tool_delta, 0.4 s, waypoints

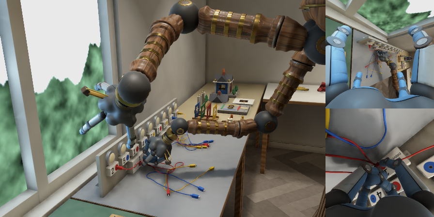R -110 706 1407, -62 75 22, -71 -66 25, 0, tips 0 18 152, 13 -3 178, 0 -24 110, -13 -3 177. L -169 308 955, -33 51 79, -47 -82 33, 195, tips 0 110 179, 110 0 179, 0 -110 179, -110 0 179. Base. Camera 747, -1 29 96, 100 3 0

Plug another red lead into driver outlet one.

R499504505500500500500t500504495i481503488m500498504r518503489 L501500501500500500500 B500500500
